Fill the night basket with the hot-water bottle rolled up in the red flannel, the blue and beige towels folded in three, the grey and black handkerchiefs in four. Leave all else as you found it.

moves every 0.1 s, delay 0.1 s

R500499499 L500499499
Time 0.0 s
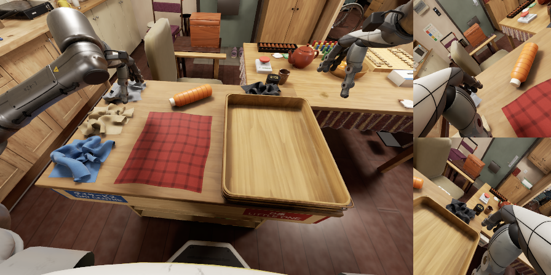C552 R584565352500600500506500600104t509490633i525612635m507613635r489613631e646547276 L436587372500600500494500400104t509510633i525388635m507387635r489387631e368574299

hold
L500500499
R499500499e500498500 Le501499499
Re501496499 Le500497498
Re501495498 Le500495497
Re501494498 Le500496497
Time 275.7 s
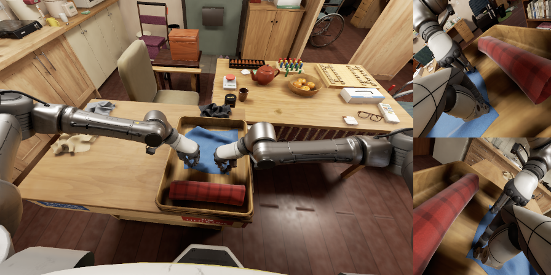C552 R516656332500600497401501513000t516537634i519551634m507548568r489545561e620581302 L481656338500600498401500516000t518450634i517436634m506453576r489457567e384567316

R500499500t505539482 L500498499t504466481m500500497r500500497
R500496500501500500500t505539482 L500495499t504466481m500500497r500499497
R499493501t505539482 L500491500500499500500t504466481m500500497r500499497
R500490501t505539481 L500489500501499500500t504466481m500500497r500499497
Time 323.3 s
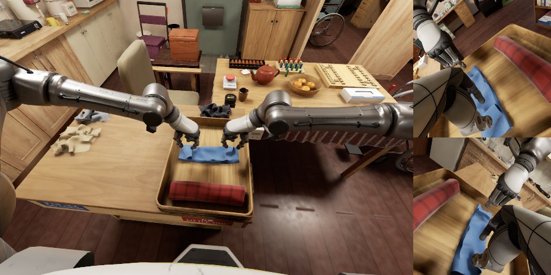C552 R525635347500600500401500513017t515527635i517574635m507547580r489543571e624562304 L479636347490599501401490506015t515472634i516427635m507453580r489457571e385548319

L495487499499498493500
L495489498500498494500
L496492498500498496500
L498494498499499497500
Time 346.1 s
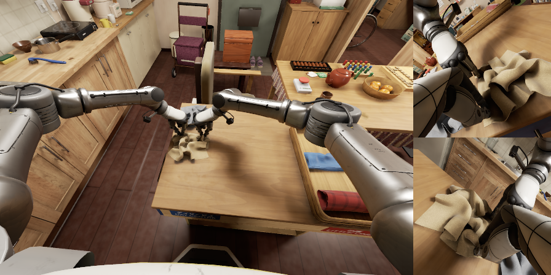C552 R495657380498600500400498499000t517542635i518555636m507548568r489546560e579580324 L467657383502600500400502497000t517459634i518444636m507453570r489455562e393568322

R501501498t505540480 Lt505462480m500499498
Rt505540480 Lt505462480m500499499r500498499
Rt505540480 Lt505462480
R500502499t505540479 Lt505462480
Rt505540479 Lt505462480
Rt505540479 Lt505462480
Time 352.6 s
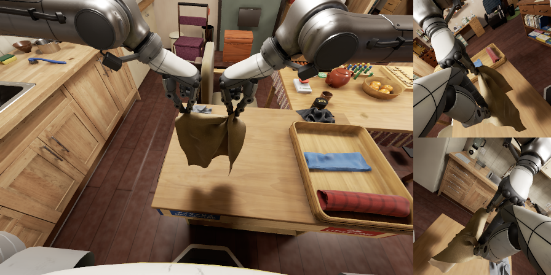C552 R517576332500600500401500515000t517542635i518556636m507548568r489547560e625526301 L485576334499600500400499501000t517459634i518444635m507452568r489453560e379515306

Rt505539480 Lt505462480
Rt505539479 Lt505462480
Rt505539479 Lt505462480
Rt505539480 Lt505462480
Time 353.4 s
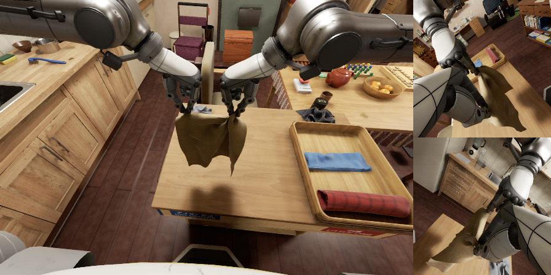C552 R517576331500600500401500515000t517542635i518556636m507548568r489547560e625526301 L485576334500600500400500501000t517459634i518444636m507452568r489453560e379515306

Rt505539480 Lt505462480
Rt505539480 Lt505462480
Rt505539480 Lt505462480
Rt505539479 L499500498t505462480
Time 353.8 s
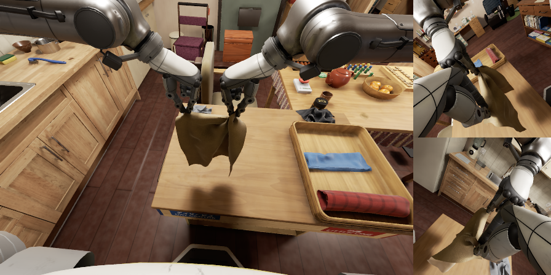C552 R517576331500600500401500515000t517542635i518556636m507548568r489547560e625526301 L485576334500600500400500501000t517459634i518444636m507452568r489453560e379515306

Rt505539479 Lt505462480
Rt505539480 Lt505462480
Rt505539480 L500499499t505462480
Rt505539480 Lt505462480
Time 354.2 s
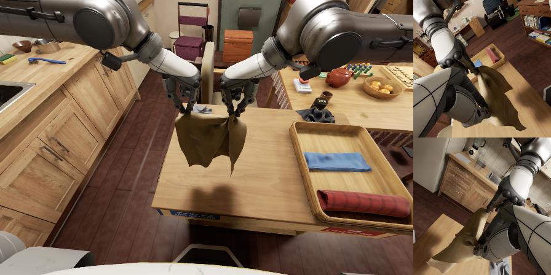C552 R517576331500600500401500515000t517542635i518556636m507548568r489547560e625526301 L485576334500600500400500501000t517459634i518444635m507452568r489453560e379515306

Rt505539479 Lt505462480
Rt505539479 Lt505462480
Rt505539480 Lt505462480
Rt505539480 Lt505462480
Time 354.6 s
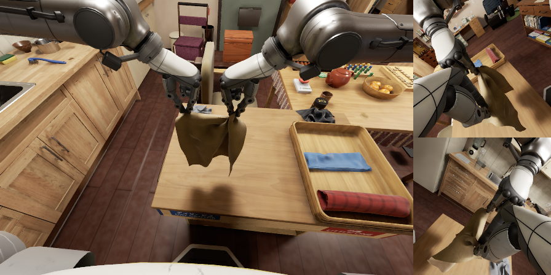C552 R517576331500600500401500515000t517542635i518556636m507548568r489547560e625526301 L485576334500600500400500501000t517459634i518444636m507452568r489453560e379515306

Rt505539480 Lt505462480
Rt505539479 Lt505462480
Rt505539479 Lt505462480
Rt505539480 Lt505462480
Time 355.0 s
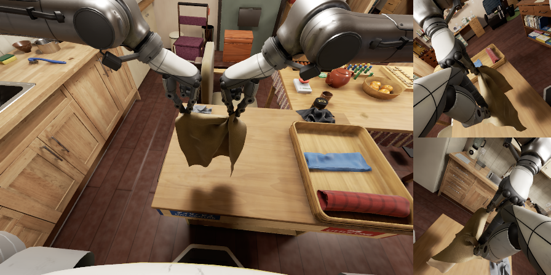C552 R517576331500600500401500515000t517542635i518556636m507548568r489547560e625526301 L485576334500600500400500501000t517459634i518444635m507452568r489453560e379515306

Rt505539480 Lt505462480
Rt505539480 Lt505462480
Rt505539479 Lt505462480
Rt505539479 Lt505462480
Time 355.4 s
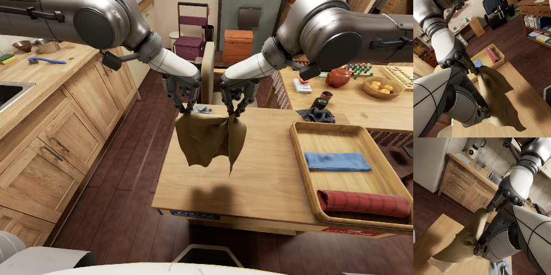C552 R517576331500600500401500515000t517542635i518556636m507548568r489547560e625526301 L485576334500600500400500501000t517459634i518444635m507452568r489453560e379515306

Rt505539480 Lt505462480
Rt505539480 Lt505462480
Rt505539480 Lt505462480
Rt505539479 Lt505462480
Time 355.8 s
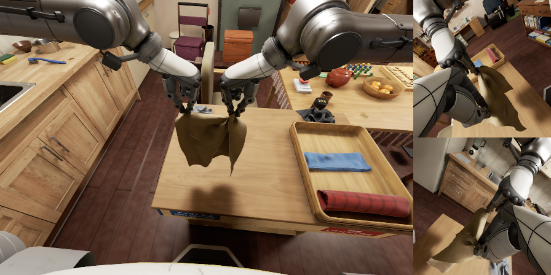C552 R517576331500600500401500515000t517542635i518556636m507548568r489547560e625526301 L485576334500600500400500501000t517459634i518444635m507452568r489453560e379515306

Rt505539479 Lt505462480
Rt505539480 Lt505462480
Rt505539480 Lt505462480
Rt505539480 Lt505462480
Rt505539479 Lt505462480
Rt505539479 Lt505462480
R502499497t505539480 L502500497t505462480
R506500495t505539480 L506501495t505462480
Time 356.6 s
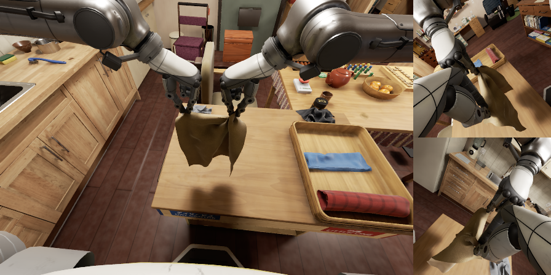C552 R517576331500600500401500515000t517542635i518556636m507548568r489547560e625526300 L485576334500600500400500501000t517459634i518444636m507452568r489453560e379515306

R510502493500499500500t505539480 L510502492t505462480
R514504491t505539479 L513503491501499500500t505462480
R516507489t505539479 L515506489t505462480
R518509488500499500500t505539480 L517508487500499500500t505462480
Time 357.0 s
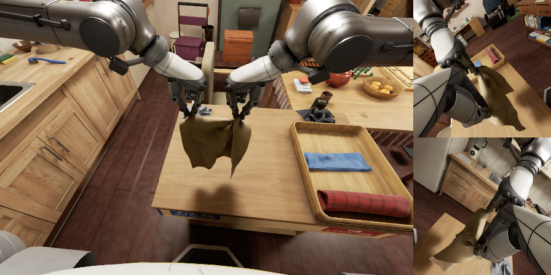C552 R522578329500600500401500514000t517542635i518556636m507548568r489547560e630527295 L490578331500600501400500500000t517459634i518444635m507452568r489453560e382515309

R518511488t505539480 L518511486t505462480
R517513488499499500500t505539479 L517513487t505462480
R516515488t505539479 L515516488t505462480
R514517489t505539480 L513518489t505462480e512508512
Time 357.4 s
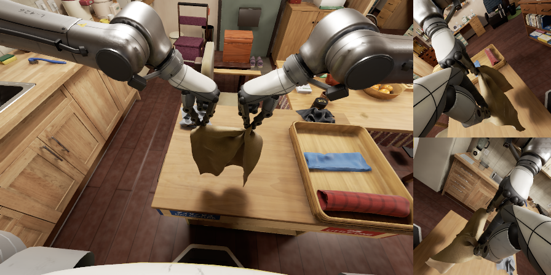C552 R529583324499600500401499513000t517542635i518556636m507548568r489547560e636530288 L497583326499600500400499499000t517459634i518444635m507452568r489453560e388517315

R508517490500499499500t505539480e509531496 L510517491t505462480
R504514493t505539479e505568505 L506514493t505462480e505506507
R500512494500498499500t505539479e493607514 L504512495t505462480e504511507
R504512496500500500500t505539480e476630510 L504513496t505462480e504514508
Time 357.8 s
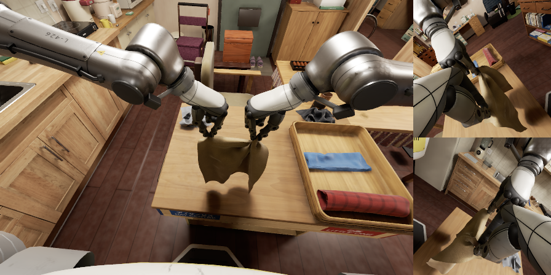C552 R533590321500600500401500511000t517542635i518556636m507548568r489547560e638557289 L501590323499600500400499499000t517459634i518444635m507452568r489453560e391521319

R507516499t505539480e468615500 L503517497t505462480e504516507
R504521501500502500500t505539480e472577495 L500521499t505462480e502518506
R496521505t505539479e480540500 L495521504t505462480e498517504
R491518510t505539479e485519505 L491518510t505462480e494513500
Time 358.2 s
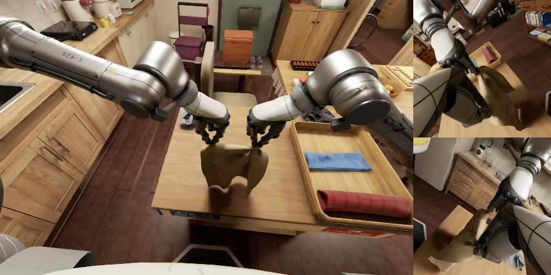C552 R534598321499600500401499513000t517542635i518556636m507548568r489547560e627592288 L502598323499600500400499499000t517459634i518444635m507452568r489453560e391527321

R488516514t505539480 L488516514t505462480e493510498
R487515515t505539480 L487515516t505462480e493507497
R487513516t505539479 L486513516500499500500t505462480e492505496
R486511516t505539479 L486511515t505462480e493504496
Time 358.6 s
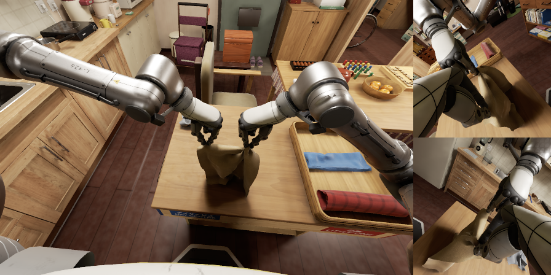C552 R530605327500600500401500513000t517542635i518556636m507548568r489547560e622597291 L498605329500600500400500499000t517459634i518444635m507452568r489453560e388531319

R485510516t505539479 L486510516t505462480e493503496
R485509516t505539480 L485510516t505462480e493502496
R486509517t505539480 L485510517t505462480e495502497
R487510517t505539480 L487510517t505462480
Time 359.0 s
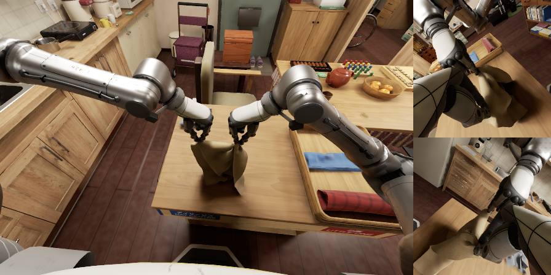C552 R524610334500600499401500513000t517542635i518556636m507548568r489547560e615600295 L491610337500600500400500499000t517459634i518444635m507452568r489453560e385532317

R489511518t505539479 L490511517t505462480
R492512518t505539479 L491513518t505462480
R493513518t505539480 L493514518t505462480
R493514518t505539480 L493514517t505462480
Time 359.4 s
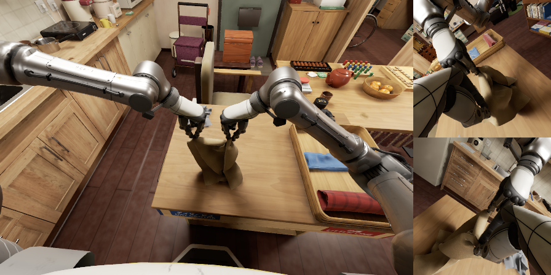C552 R519616343500600500401500513000t517542635i518556636m507548568r489547560e610601298 L487616345500600500400500499000t517459634i518444635m507452568r489453560e385535318

R494514518t505539479 L494514517t505462480
R495514518t505539479 L495514518t505462480
R496515518t505539480 L496515518t505462480
R497515518t505539480 L497515517t505462480e507510506
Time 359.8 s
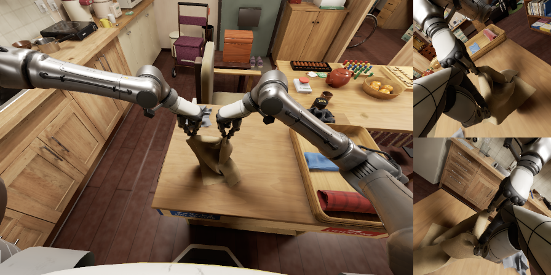C552 R517623351500600499401500513000t517542635i518556636m507548568r489547560e606603300 L485622353500600500400500499000t517459634i518444635m507452568r489453560e387540319

R499515518t505539480 L498516517t505462480e509510507
R501515518t505539479 L500515517t505462480
R502516518t505539479 L501515517t505462480
R502516518t505539480 L501516517t505462480
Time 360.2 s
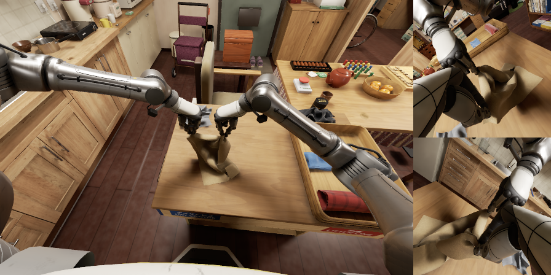C552 R516630358500600499401500513000t517542635i518556636m507548568r489547560e602604301 L484629361500600500400500499000t517459634i518444635m507452568r489453560e390544322

R501516518t505539480 L501517517t505462480
R501516517t505539479 L501516517501500500500t505462480
R502516517t505539479 L501517516t505462480
R502516517t505539480 L501517515t505462480
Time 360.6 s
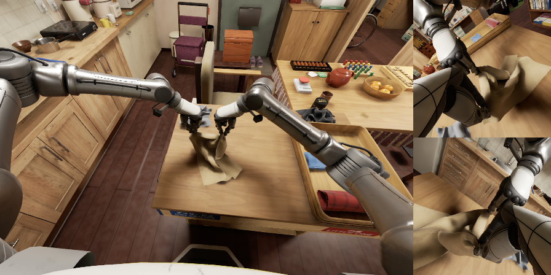C552 R516638366500600499401500513000t517542635i518556636m507548568r489547560e599605303 L484637369500600500400500499000t517459634i518444635m507452568r489453560e395552325

R502517516t505539480 L501518515t505462480
R501518515t505539479 L501518514t505462480e514515506
R501518514t505539479 L500519512t505462480
R502517512t505539480 L500517512t505462480
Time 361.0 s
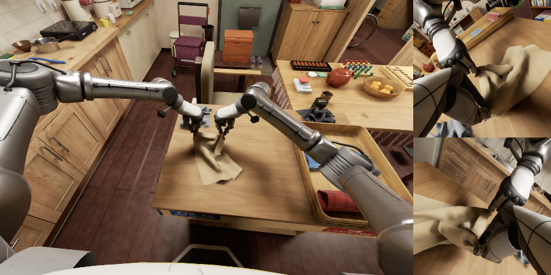C552 R517646373500600499401500513000t517542635i518556636m507548568r489547560e594606304 L485645375500600500400500499000t517459634i518444635m507452568r489453560e400558327

R502515509t505539480 L501515509t505462480
R501512507t505539479 L500513506t505462480
R501509505t505539479 L500509504t505462480
R501506503t505539479 L500506503t505462480
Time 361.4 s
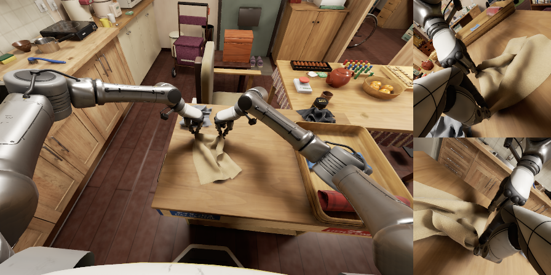C552 R517653377500600500401500513000t517542635i518556636m507548568r489547560e591606305 L485652380500600500400500499000t517459634i518444635m507452568r489453560e403564327

R501502502t505539480 L500503501t505462480
Rt505539480 Lt505462480
Rt505539479 Lt505462480
Rt505539479 Lt505462480
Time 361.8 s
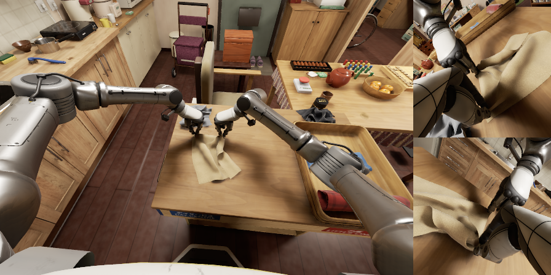C552 R517654378500600500401500513000t517542635i518556636m507548568r489547560e591607305 L485654380500600500400500499000t517459634i518444635m507452568r489453560e403565328

Rt505539480 Lt505462480
Rt505539480 Lt505462480
Rt505539479 Lt505462480
R501499499t505539479 Lt505462480
R501500499500500501500t505539480 L500499499t505462480
R502501500501500502500t505539480 Lt505462480
R502502500501500503500t505539479 L500500498t505462480
R501502499501500503500t505539479 L500500498t505462480
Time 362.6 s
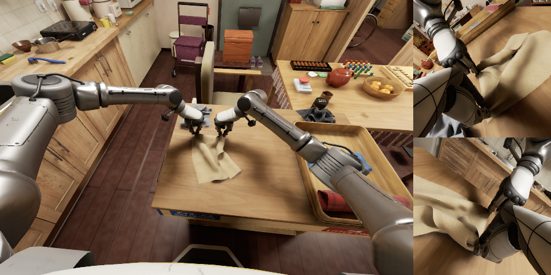C552 R517655378498600500401498513000t517542635i518556636m507548568r489547560e591608304 L485654380500600500400500499000t517459634i518444635m507452568r489453560e404565328

R501502499501500503500t505539479 L500500499t505462480
Rt505539480 L500500499t505462480
R501500500500500501500t505539480 Lt505462480
Rt505539480 Lt505462480
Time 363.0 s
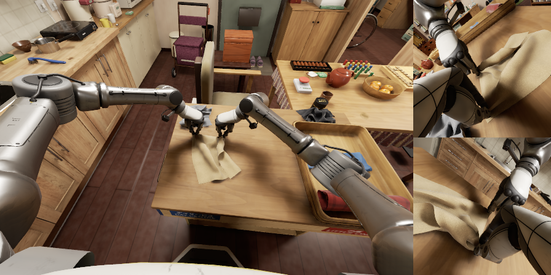C552 R517656378494600501401494513000t517542635i518556636m507548568r489547560e592609303 L485655380500600500400500499000t517459634i518444635m507452568r489453560e404565328

R501499499t505539479 Lt505462480
Rt505539479 Lt505462480
Rt505539480 Lt505462480
Rt505539480i508462477 L500499499t505462480
R502499499500500501500t503528487i505473486m500500503r500499502 Lt505462480
R504499499t500505496i500499498m500499506r500497507 Lt505462480
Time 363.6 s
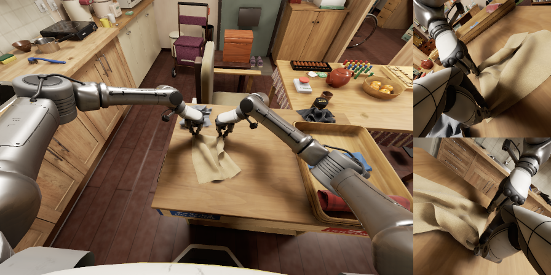C552 R517656378493600501401493513000t517542635i518556636m507548569r489547561e592609303 L485655380500600500400500499000t517459634i518444635m507452568r489453560e404565328

R505500498500500501500t498489499i498517500m500497509r500498506 Lt505462480
R505500498501500501500t498485500i498517499m500499509r500498508 Lt505462480
R505499498501500502500t497484501i498515499m500499504 Lt505462480
R504499498t499494501i499505500m500501502 Lt505462481
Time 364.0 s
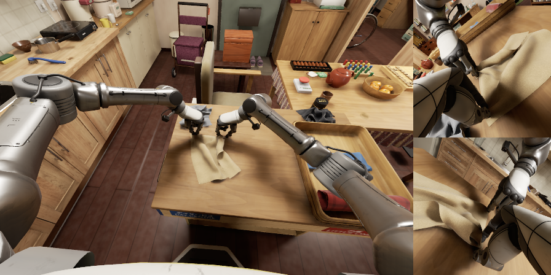C552 R520656378491600502401491513015t515529634i516573635m507546579r489543570e594609302 L485655380500600500400500499000t517459634i518444636m507452568r489453560e404565328

R504499499500500501500i500500501m500501501 Lt505462481
R504499499500500501500t500501500 Lt505462480
Ri500498500 Lt505462480
Lt505462480
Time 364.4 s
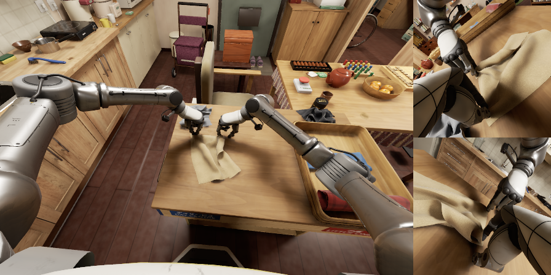C552 R521656378490599502401490512015t515529634i516574636m507547580r489543571e595609301 L485655380500600500400500499000t517458634i518444636m507452568r489453560e404565328

Rt500499500 Lt505462480
Lt505462480
Lt505462480
Lt505462480
Lt505462480
Rt500499501 Lt505462480
Rt500500501i500497500 Lt505462480
R499499499t500504500i500494500 Lt505462480
R498498499500500498500t501506500i500494500 Lt505462480
R497497499t501506500i501494500 Lt505462480
R497497499500500498500t501505500i501494500 Lt505462480
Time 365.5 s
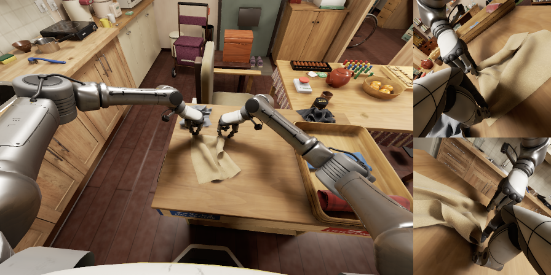C552 R520656378491600501401491513008t516534634i516568636m507547580r489543571e594609302 L485655380500600500400500499000t517459634i518444636m507452568r489453560e404565328

R497497498499500498500t501505500i501494500 Lt505462480
R497497498499500497500t501505500i501494500 Lt505462480
R497497499t501505500i501493500 Lt505462480
R496497499500500498500t501505500i501493499 Lt505462480
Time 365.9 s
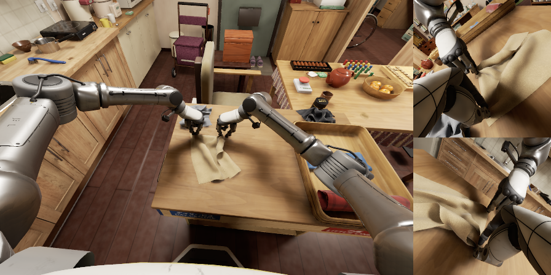C552 R519655378495600500401495513000t517540635i518561636m507547580r489543571e593608303 L485655380500600500400500499000t517459634i518444636m507452568r489453560e404565328

R496497498500500498500t501505500i501493498 Lt505462480
R497497498500500498500t501505500i501494498 Lt505462480
R497497499500500498500t501506500i500496499 Lt505462480
R497497499500500498500t501507499 Lt505462480
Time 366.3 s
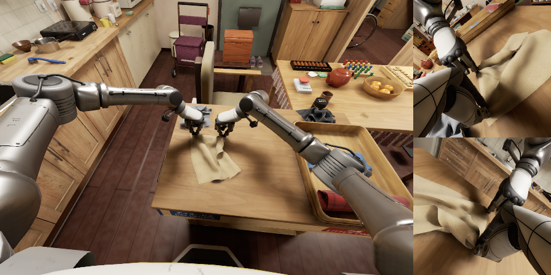C552 R518654377498600500401498513000t517543635i518556636m507547580r489543571e592607304 L485655380500600500400500499000t517458634i518444636m507452568r489453560e404565328

Ri500497499 Lt505462480
R500499499500500499500t502518493i503484494m500500499r500500499 Lt505462480
Rt504531486i506471486m500500496r500500497 Lt505462480
Rt505540478i508461477 Lt505462480
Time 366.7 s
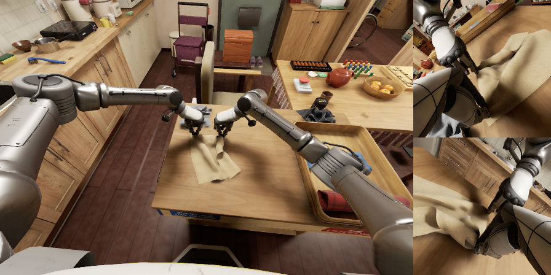C552 R517654377500600500401500513000t518546635i518557636m507547579r489543570e592607305 L485655380500600500400500499000t517458634i518444636m507452568r489453560e404565328

Rt505539479m500500497r500500497 Lt505462480
Rt505539479m500500497r500500497 Lt505462480
Rt505538479m500500497r500500497 Lt505462480
Rt505538479m500500497r500501497 Lt505462480
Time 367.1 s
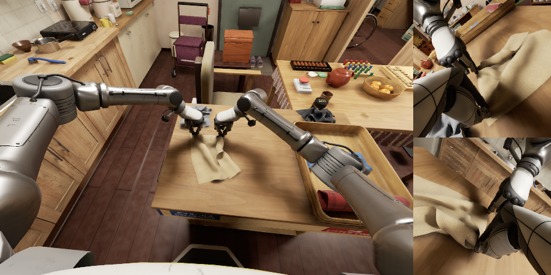C552 R517654377500600500401500513000t518547635i518556636m507547574r489543566e592607305 L485655380500600500400500499000t517458634i518444636m507452568r489453560e404565328

Rt505538479m500500497r500501497 Lt505462480
R501497499500500499500t505538479m500500497r500501497 L501497498t505462480
R501494499500500497500t505538479m500500497r500501497 L502495498t505462480
R502491500499500495500t505538479m500501497 L503493499t505462480
